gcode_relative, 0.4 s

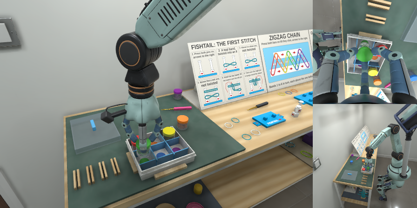R 325 213 95, 1 1 -100, 94 -34 0, 37, tips 0 -27 146, 23 13 146, -23 13 147. Base. Camera -40 334 440, 79 -35 -51, -41 -91 0

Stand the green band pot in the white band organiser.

G91 G1 X-0.1 Y-0.5 Z-31.9 A0.0 B0.0 C0.0 S22.0
